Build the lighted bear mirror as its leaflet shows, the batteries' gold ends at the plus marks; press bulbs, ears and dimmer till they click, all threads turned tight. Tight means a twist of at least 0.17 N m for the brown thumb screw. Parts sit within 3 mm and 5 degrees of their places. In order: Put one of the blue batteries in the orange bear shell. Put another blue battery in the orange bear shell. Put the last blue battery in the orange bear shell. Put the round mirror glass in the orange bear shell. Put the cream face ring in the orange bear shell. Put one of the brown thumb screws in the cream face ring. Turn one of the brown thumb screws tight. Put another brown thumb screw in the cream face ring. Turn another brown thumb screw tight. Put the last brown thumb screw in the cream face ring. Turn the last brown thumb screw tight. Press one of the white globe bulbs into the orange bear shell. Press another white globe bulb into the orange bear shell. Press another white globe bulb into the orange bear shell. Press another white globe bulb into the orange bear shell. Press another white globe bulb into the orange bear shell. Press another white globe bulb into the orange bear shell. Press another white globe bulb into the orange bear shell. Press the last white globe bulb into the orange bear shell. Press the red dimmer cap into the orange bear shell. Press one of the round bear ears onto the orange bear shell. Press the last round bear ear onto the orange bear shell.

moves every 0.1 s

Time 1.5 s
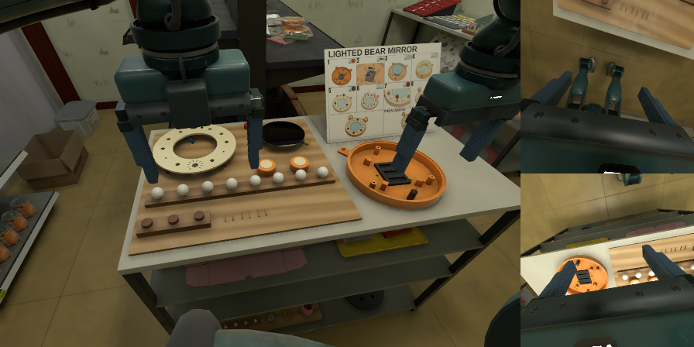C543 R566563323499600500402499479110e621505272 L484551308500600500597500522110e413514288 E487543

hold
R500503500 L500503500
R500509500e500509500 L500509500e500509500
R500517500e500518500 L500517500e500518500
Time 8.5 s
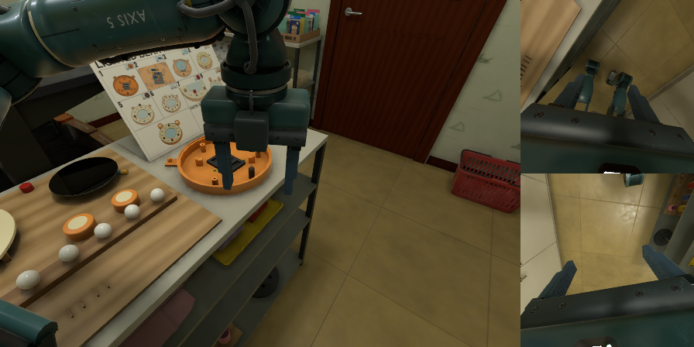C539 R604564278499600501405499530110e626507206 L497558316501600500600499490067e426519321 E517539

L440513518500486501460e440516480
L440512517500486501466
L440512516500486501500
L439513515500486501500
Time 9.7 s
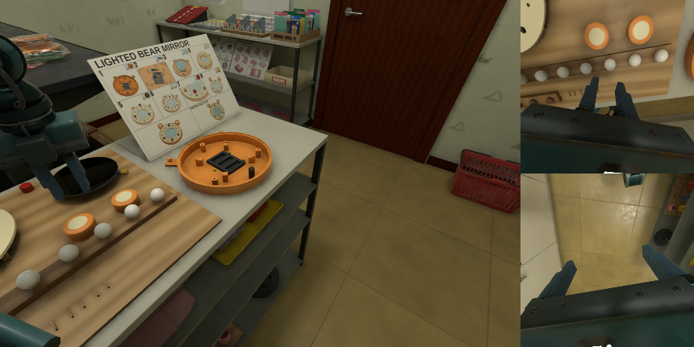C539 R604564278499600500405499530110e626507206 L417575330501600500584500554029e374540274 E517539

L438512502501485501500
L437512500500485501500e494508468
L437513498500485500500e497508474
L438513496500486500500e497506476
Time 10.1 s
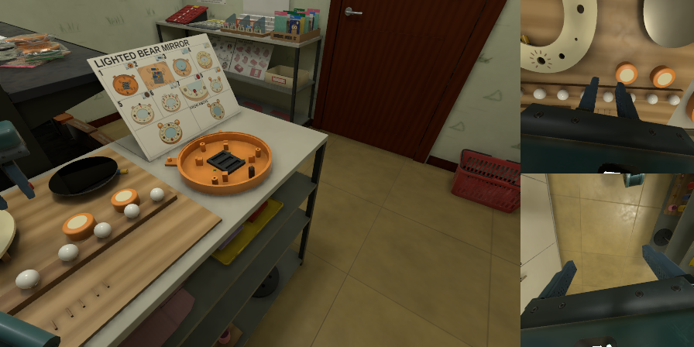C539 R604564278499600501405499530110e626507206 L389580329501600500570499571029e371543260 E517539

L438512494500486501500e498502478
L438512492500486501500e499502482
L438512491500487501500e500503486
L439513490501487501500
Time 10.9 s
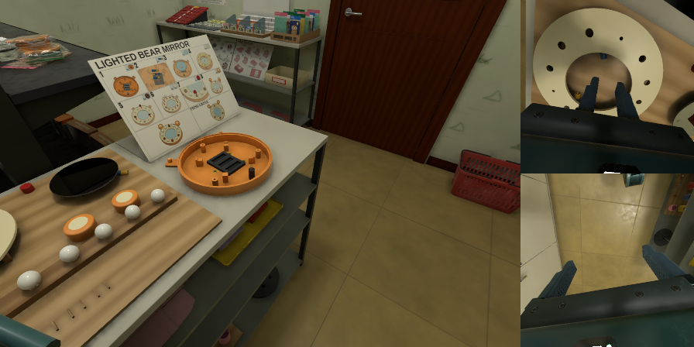C539 R604565278499600500405499530110e626507206 L342593319501600500542500591029e370544250 E517539

L488512498
hold
hold
L501500501
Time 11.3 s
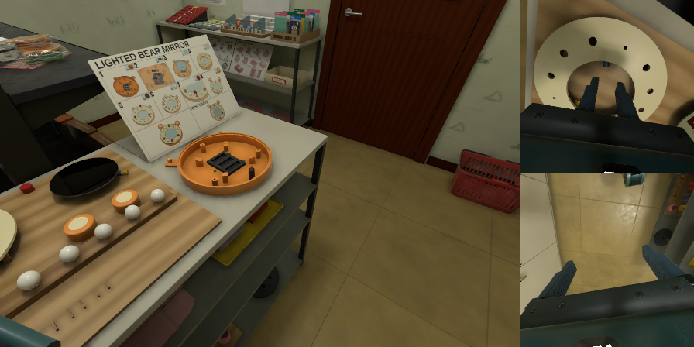C539 R604565278499600500405499530110e626507206 L340595319500600500541500591029e370544251 E517539

Le500503500
hold
L499504500
L497510499
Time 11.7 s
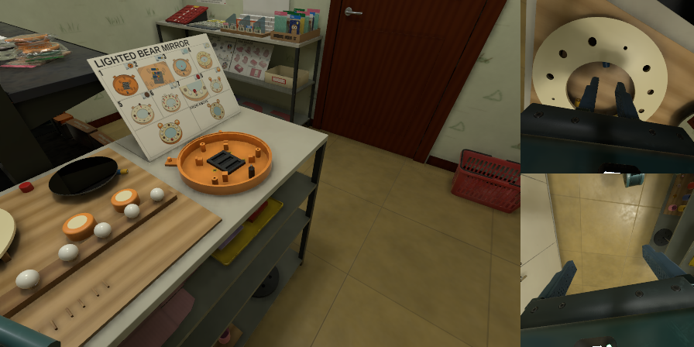C539 R604564278499600500405499530110e626506206 L340596319500600500541500591029e370544251 E517539

L496516499
L497518499
L495515501
L490509503
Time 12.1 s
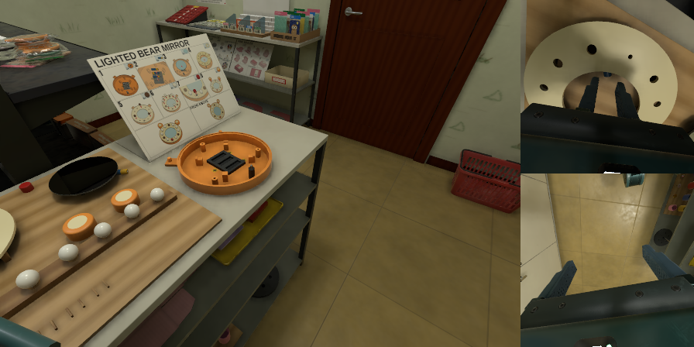C539 R604564278499600500405499530110e626506206 L338603319500600500541500591029e370544252 E517539

L486504506501500500500
L485502507
L483501507
L483500508
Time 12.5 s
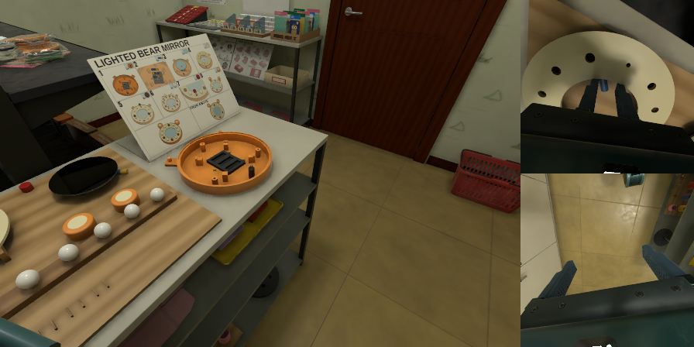C539 R604564278499600500405499530110e626506206 L331603322501600500541499591029e371543258 E517539

L484500507
L486500506500500501500
L490500504
L495500502
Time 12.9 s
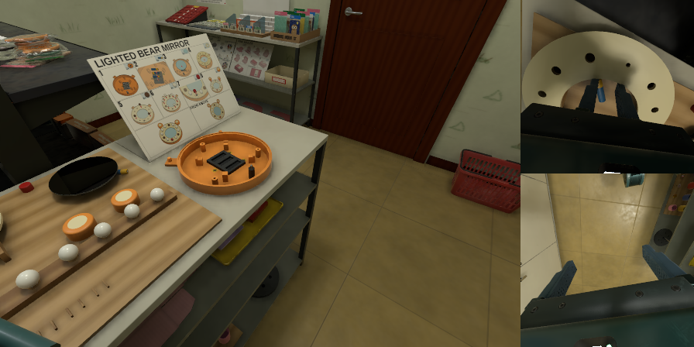C539 R604564278499600500405499530110e626506206 L326603325500600501541499591029e372543265 E517539

hold
hold
L503499499
L505496498
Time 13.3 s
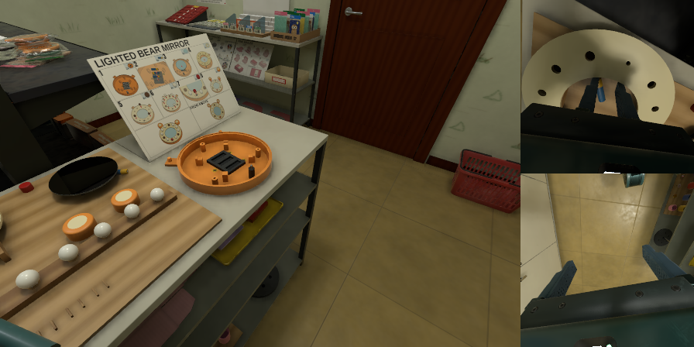C539 R604564278499600500405499530110e626506206 L327603324500600500541500591029e372543264 E517539

L504486498
L501477500
L500483500
L500494500
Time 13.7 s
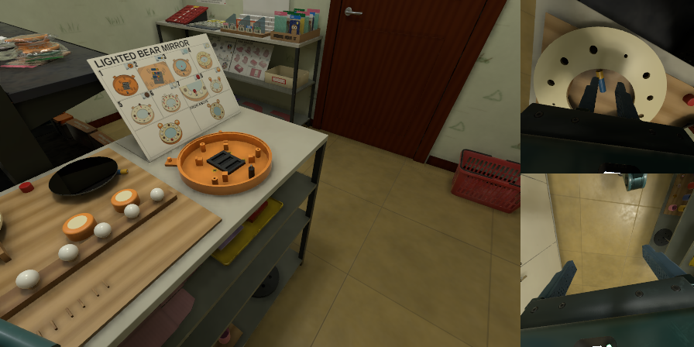C539 R604564278499600500405499530110e626506206 L327596324500600501541499591029e371542263 E517539

hold
hold
B504498504
B515494514
B530488527
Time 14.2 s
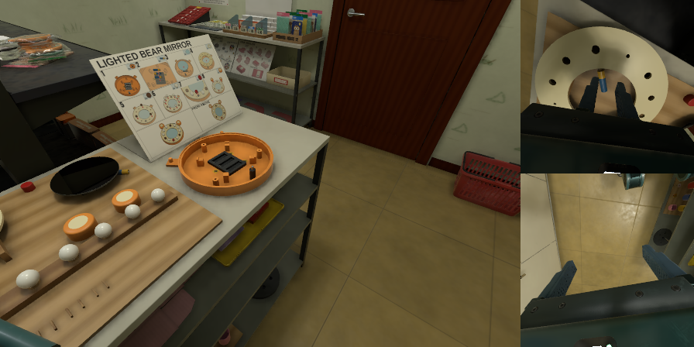C539 R604563278500600501405499530110e627507207 L327596324500600501541499591029e372542263 E517539

L501500502500500500500 B542483538
B547481542
B546482541
B537486533
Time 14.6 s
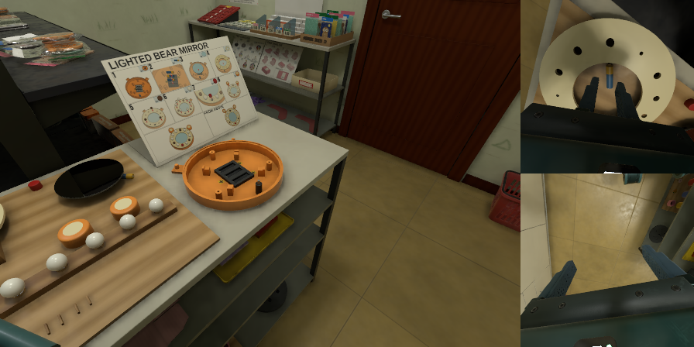C539 R604564278499600500405499530110e626506206 L327596324500600501541499591029e371542263 E517539

B523491521
hold
hold
hold
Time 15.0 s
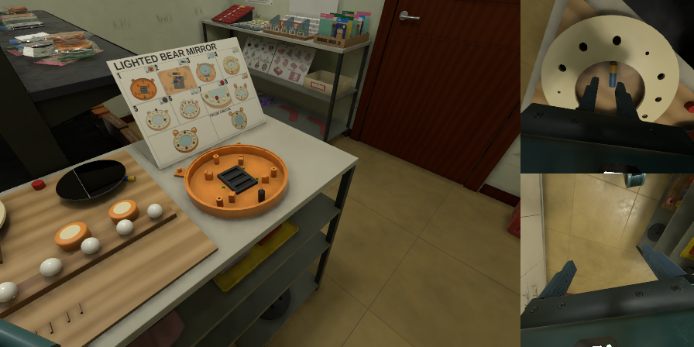C539 R604564278499600500405499530110e626506206 L327596324500600501541499591029e371542262 E517539

hold
hold
hold
L503507507500489500500
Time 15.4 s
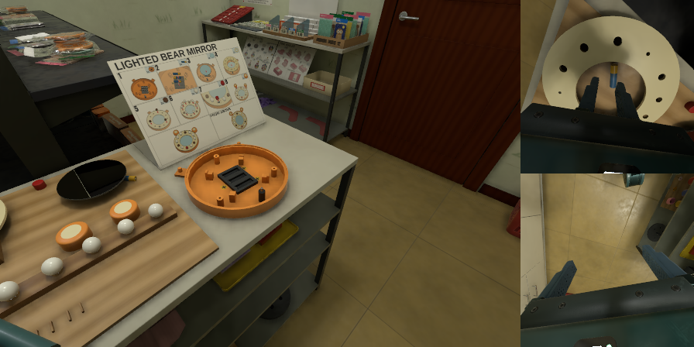C539 R604564278499600500405499530110e626506206 L327596324500600501541499591029e371542263 E517539

L506513513500480500500
L505510510499485500500
hold
L500500500
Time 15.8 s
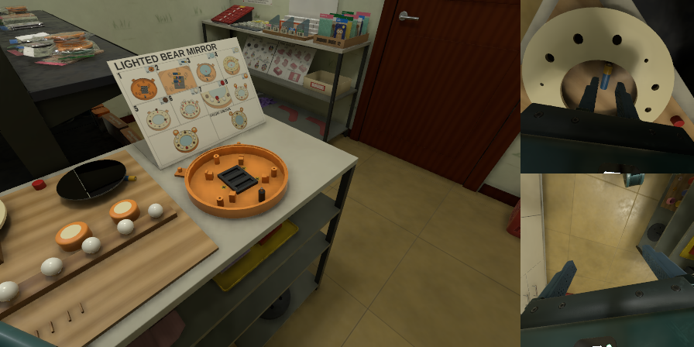C539 R604564278499600500405499530110e626506206 L329600328500600500523500597029e372542266 E517539

hold
L500502500
L500509499
L499517497501500501500
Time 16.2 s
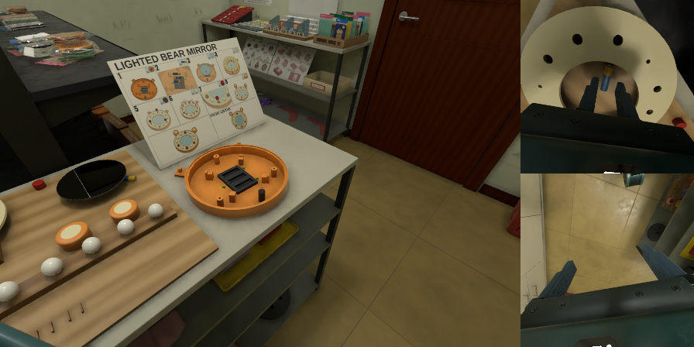C539 R604564278499600500405499530110e626506206 L329602327500600500523500597029e372542266 E517539

L499519498
L500516499500499500500
L500509500
hold
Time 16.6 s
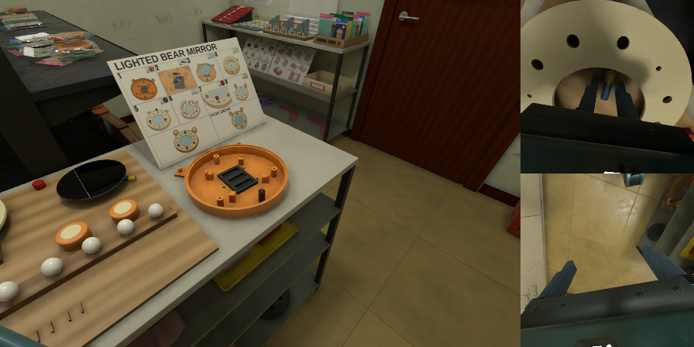C539 R604564278499600500405499530110e626506206 L329608327500600500522500598029e372542266 E517539

hold
L500500500500500500492
L500500500
L500500500500500500492
L500500500500500500492
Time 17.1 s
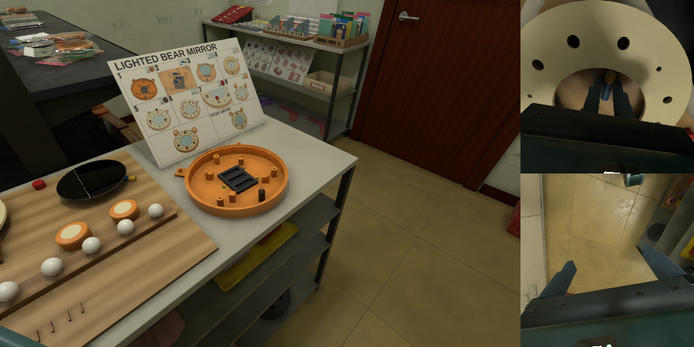C539 R604564278499600500405499530110e626506206 L329608327500600500522500598020e372542266 E517539

hold
L500500500500500500494
hold
L500500500500500500494
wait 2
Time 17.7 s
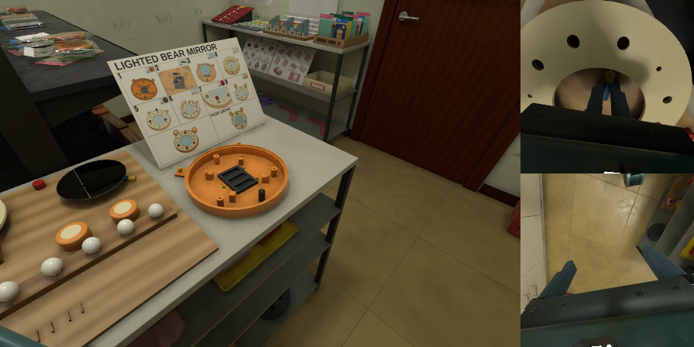C539 R604564278499600500405499530110e626506206 L329608327500600500522500598013e372542266 E517539

L500492500
L503484501
L517478506500499500500
L534478511500497500500
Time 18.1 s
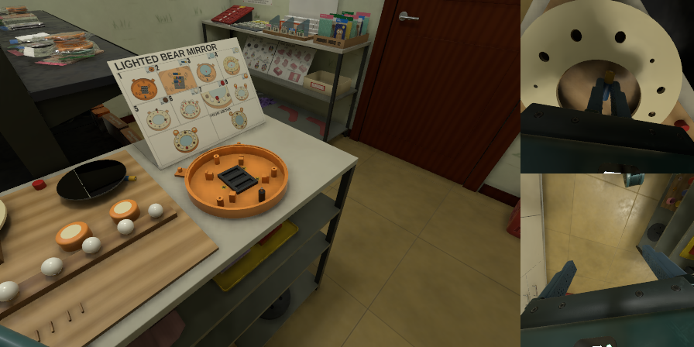C539 R604564278499600500405499530110e626506206 L332602328500600500521500598013e372542264 E517539

L548484515500495500500e499501489
L557492518500493500500e500503496
L562496519500491499500e500502502
L563498519500490499500
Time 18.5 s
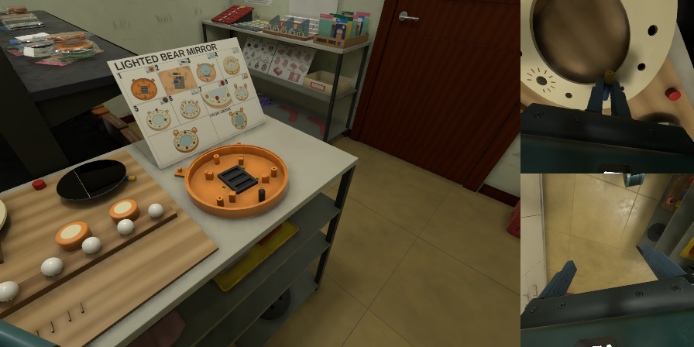C539 R604564278499600500405499530110e626506206 L354597335498600500511500599013e371542262 E517539

L563500520500489499500
L563500520500489499500
L562500519500489499500
L562499519500489499500
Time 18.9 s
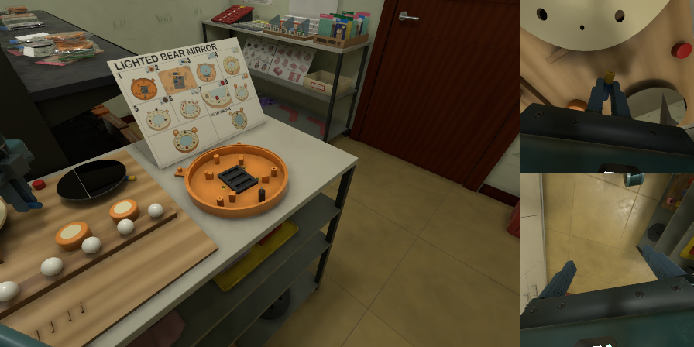C539 R604564278499600500405499530110e626506206 L381597344499600500495500600013e373541269 E517539

L562499520500488499500
L562499520500488499500
L561499519501488500500
Re500500501 L561499519501488500500e519496538
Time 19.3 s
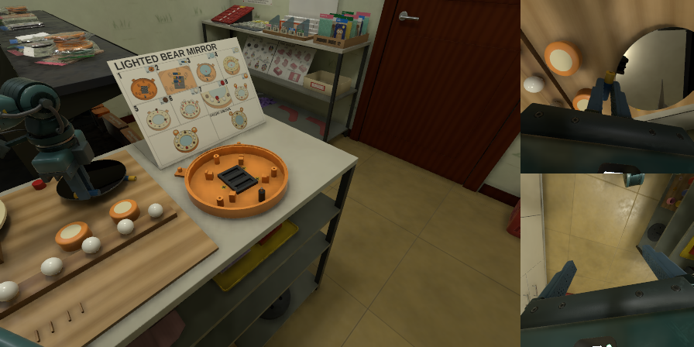C539 R604564278499600500405499530110e626506206 L408596352499600500478500597013e378541284 E517539

L561499519500488499500
L562498520500488499500
L562500519500489500500
L561500519501489500500
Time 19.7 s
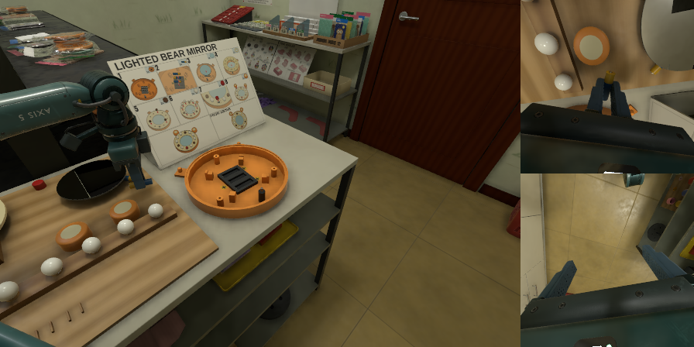C539 R604564278499600500405499530110e626507206 L435596361499600500461500592013e389539301 E517539

L561499520501489500500
L561498520501489500500e543496535
L562499520500489500500e547495532
L561499520501490500500
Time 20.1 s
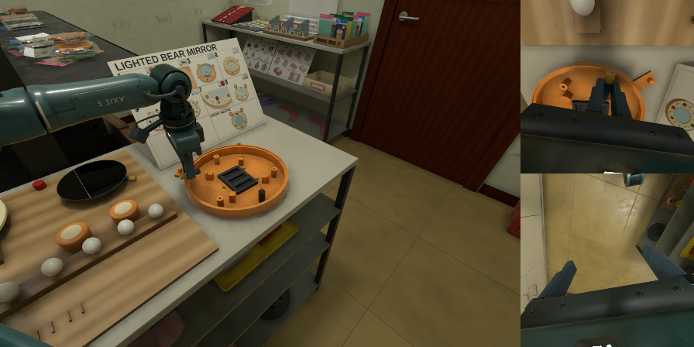C539 R604564278499600500405499530110e626507206 L461596369499600500447500585013e408538317 E517539

L560500520501491500500
L556502518501492499500
L543508514501494499500
L528513510501496500500
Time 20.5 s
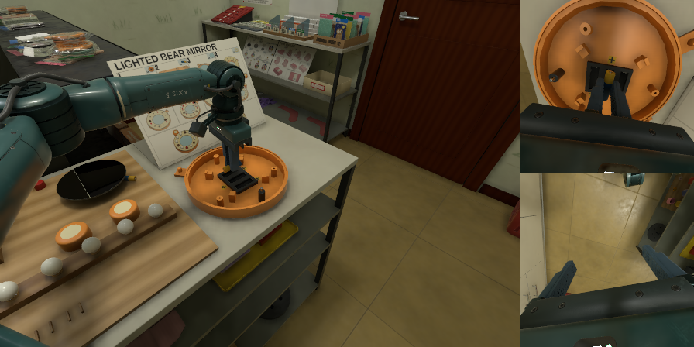C539 R604564278499600500405499530110e626506206 L485597377500600500437500578013e430539326 E517539

L513510505
hold
hold
hold
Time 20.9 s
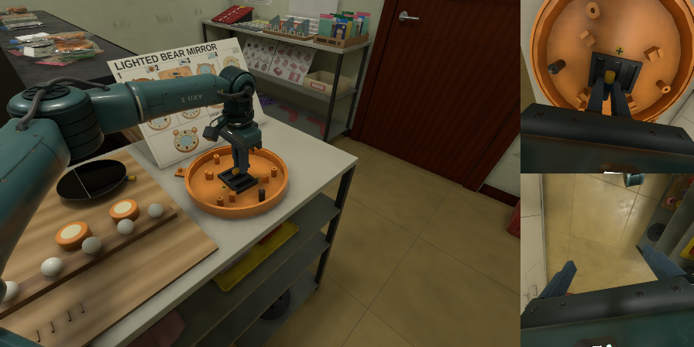C539 R604564278499600500405499530110e626507206 L488599378499600501436499577013e434540327 E517539

hold
hold
L497505502
L494511504499499499500
L493514504499498499500
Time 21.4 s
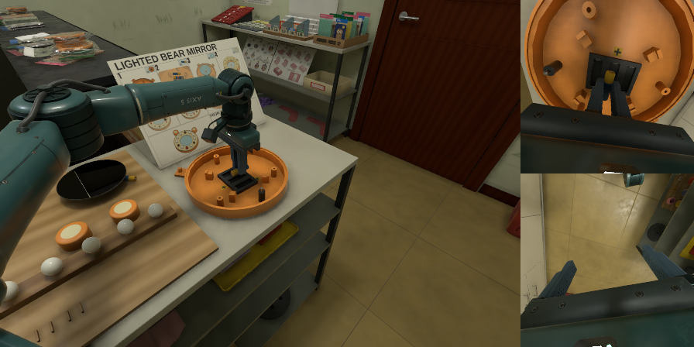C539 R604564278499600500405499530110e626507206 L487602379500600500435500576013e433542327 E517539

L494512503500498499500
L496511501
L499511500
L500507500
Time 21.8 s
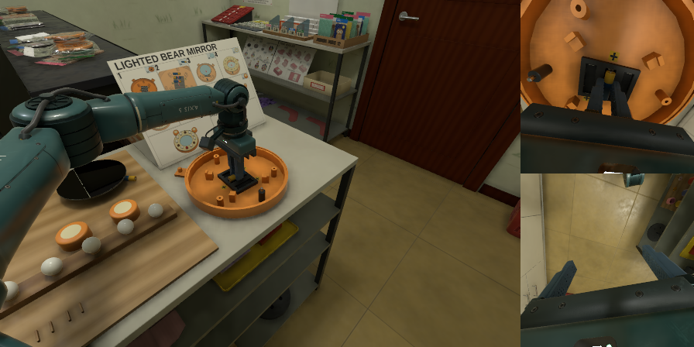C539 R604564278499600500405499530110e626507206 L485607379501600500434501575013e433544326 E517539

hold
hold
hold
L500500500500500500510
L500500500500500500509
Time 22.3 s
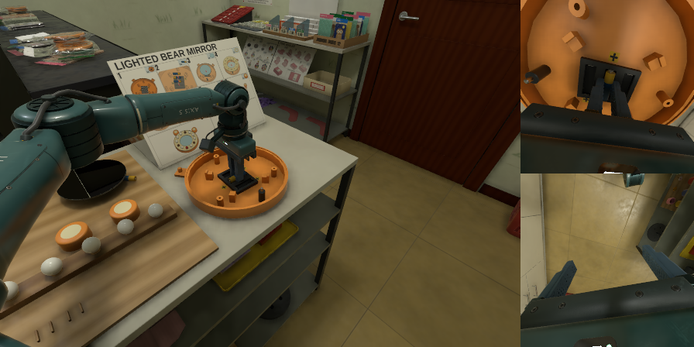C539 R604564278499600500405499530110e626507206 L485607379501600500434501575015e432544326 E517539

hold
hold
L500493500
L500482500
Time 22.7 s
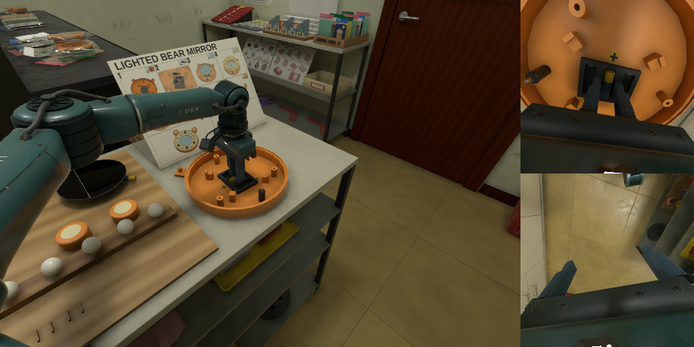C539 R604564278499600500405499530110e626507206 L485607379501600500434501575022e432544326 E517539

L490476498500503500500
L473481495500507500500
L456487493499513499528
L446492492499519500500
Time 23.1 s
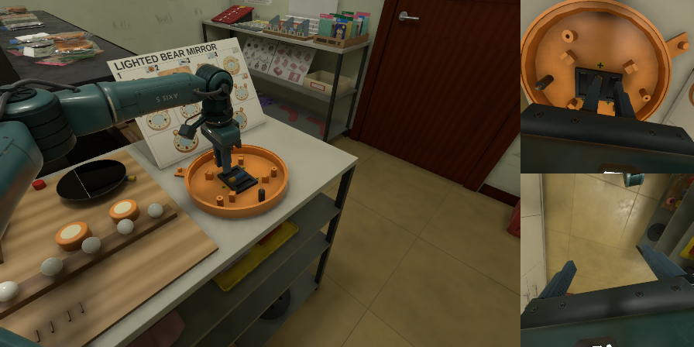C539 R604564278499600500405499530110e626507206 L477599378501600500440500580022e422540323 E517539

L442495491500523500500
L441495490500525500500
L440495490500526500500
L440495490500526500500e463496473
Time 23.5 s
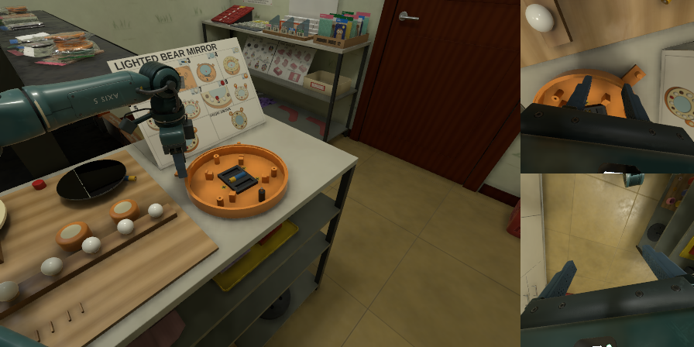C539 R604564278499600500405499530110e626507206 L449596374501600500475500597050e403540314 E517539

L440496490500525500500
L442498491499524500500
L450503492499519501500
L465510494500512501500
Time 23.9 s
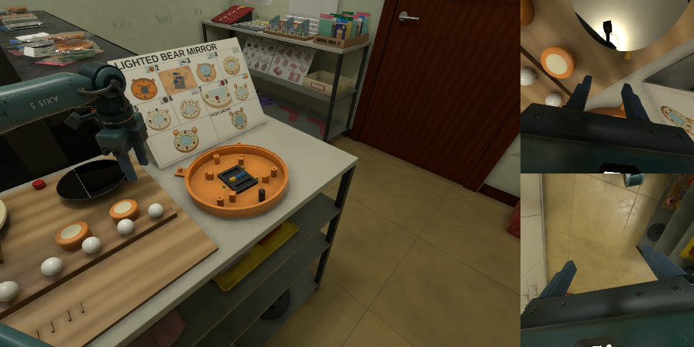C539 R604564278499600500405499530110e626507206 L425595370501600500509500600050e391539303 E517539

L479511497500506500500
L491506499
hold
hold
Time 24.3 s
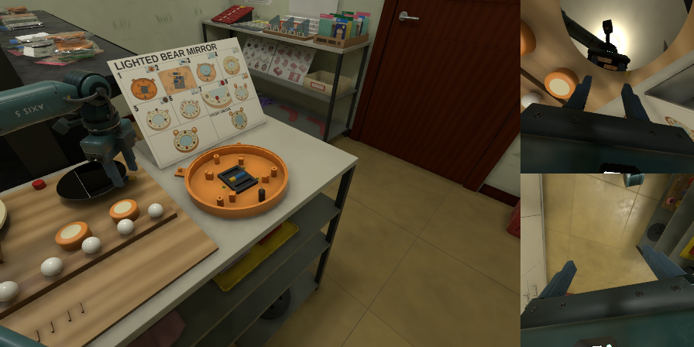C539 R604564278499600500405499530110e626507206 L419598369501600500514500599050e388540300 E517539

L499507500
L496514500
L492514500500501501500
L488510501
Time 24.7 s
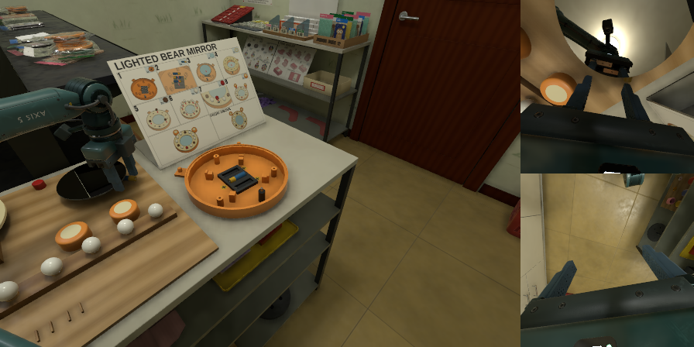C539 R604564278499600500405499530110e626507206 L418602369500600500515500599050e388541300 E517539

L485505502
L483502502
L484500502
L486500502
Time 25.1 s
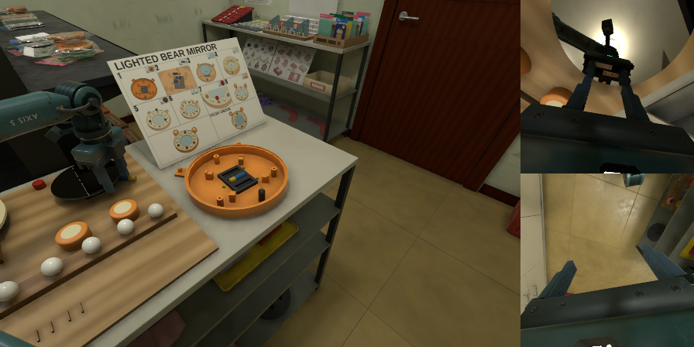C539 R604564278499600500405499530110e626507206 L411604370500600500515500599050e387542299 E517539

L492500501
hold
hold
L503499500
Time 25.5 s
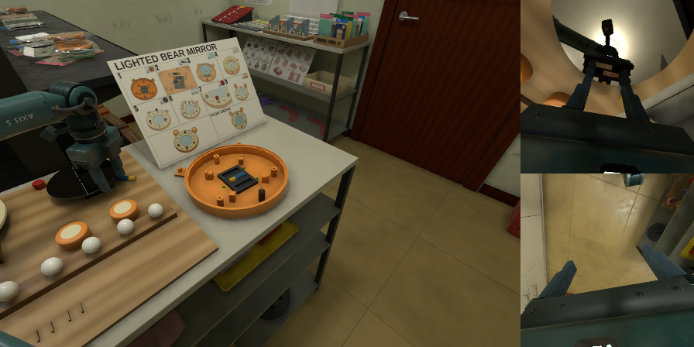C539 R604564278499600500405499530110e626507206 L409604370500600500515500599050e387542298 E517539

L506496499
L505490499
L503484501
L505480511500498500500
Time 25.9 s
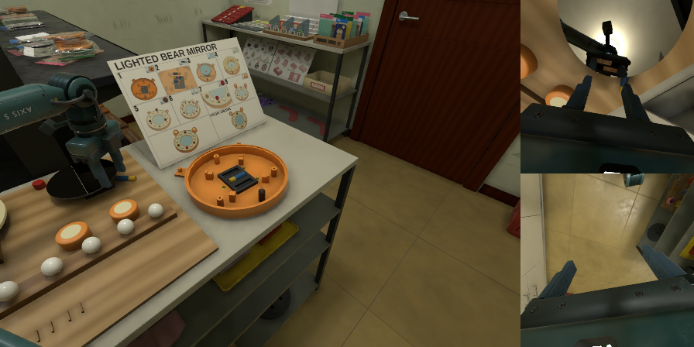C539 R604564278499600500405499530110e626507206 L411599370500600500515500599050e387541298 E517539

L508482519500496500492
L509494519500495500500
L506507514
L503508507501498501492
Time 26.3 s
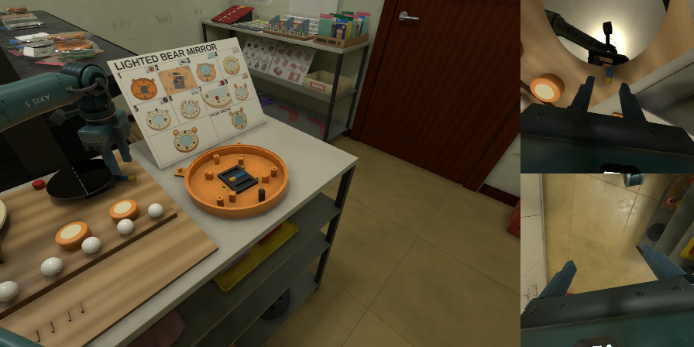C539 R604564278499600500405499530110e626507206 L414597377500600500509500600038e393541305 E517539

L501504503
L500500500500500500494
hold
L500500500
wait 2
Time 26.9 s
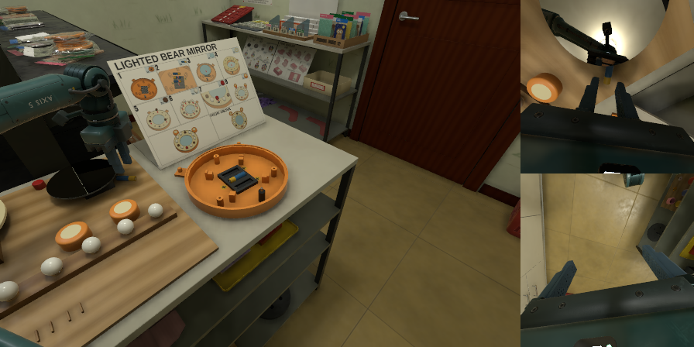C539 R604564278499600500405499530110e626507206 L414598377500600500509500600028e393541305 E517539

L499511500500497500500e499500500
L499522501500495499500e501503501
L499525501500496499500
L500521500500498500500
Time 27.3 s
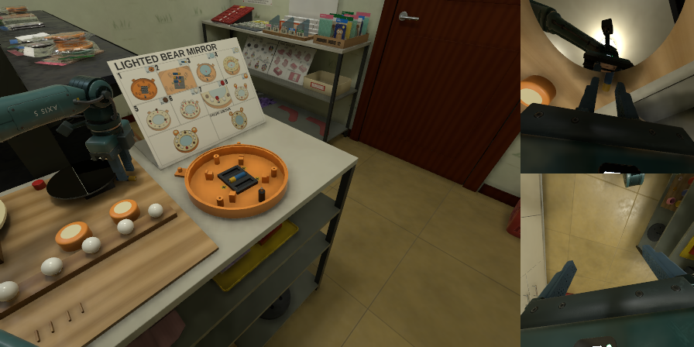C539 R604564278499600500405499530110e626507206 L414605378501600500504500600028e393542306 E517539

L500511500
L500504500
hold
L500500500500500500492
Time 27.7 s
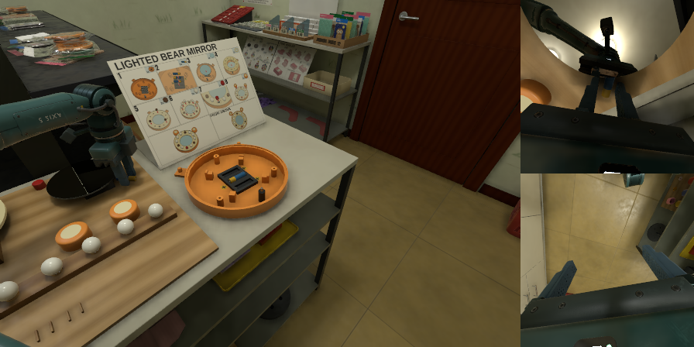C539 R604564278499600500405499530110e626507206 L414608378500600500503500600028e394543306 E517539

hold
L500500500500500500492
L500500500500500500492
L500500500500500500493
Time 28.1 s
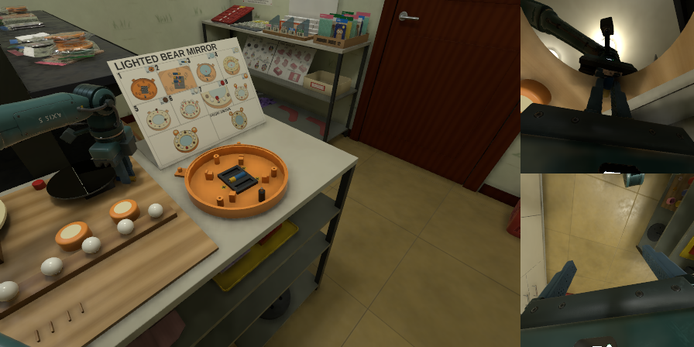C539 R604564278499600500405499530110e626507206 L414608378500600500503500600014e394543306 E517539

L500500500500500500494
hold
L500500500500500500494
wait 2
L507499500
L513496499
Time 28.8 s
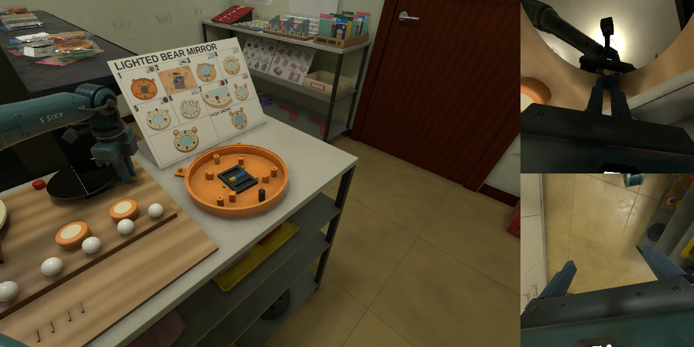C539 R604564278499600500405499530110e626507206 L416608378500600500503500600013e394543306 E517539

L511490500
L507484500
L517481502500497500500
L532482504500493500500
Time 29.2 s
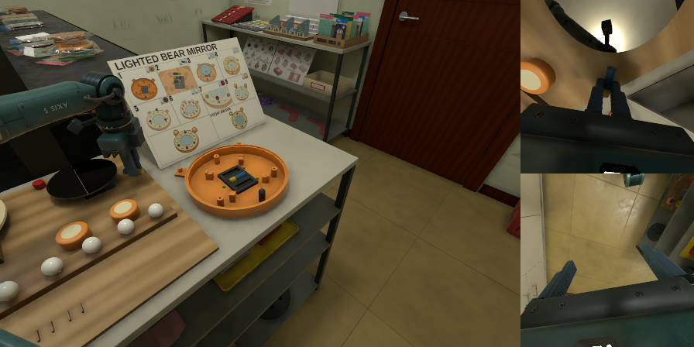C539 R604564278499600500405499530110e626507206 L422601378500600500500500600013e395541307 E517539

L547487507500487500500
L556492508500482500500
L559496508500479500500
L559498508500477500500e535496521
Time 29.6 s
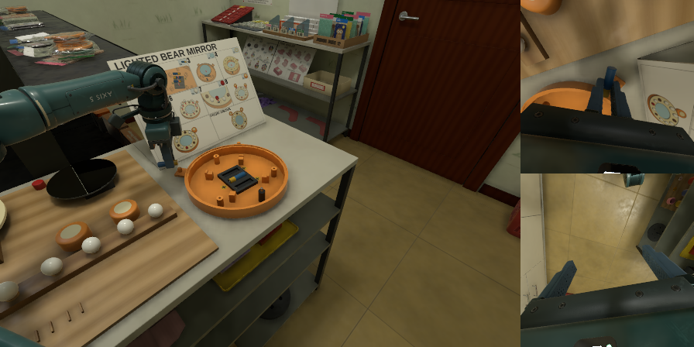C539 R604564278499600500405499530110e626507206 L446598381500600500473500596013e406540315 E517539

L559499508500477500500
L560498508501477500500
L559500508501478500500
L554502507501481499500
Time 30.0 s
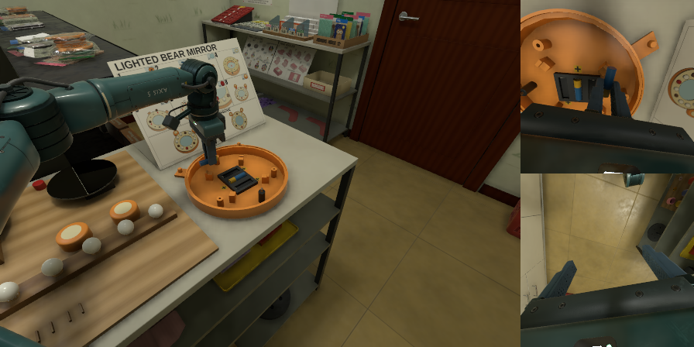C539 R604564278499600500405499530110e626507206 L471598385500600500443500582013e424540324 E517539

L542508505500487499500
L527512504500492500500
L513510502
hold
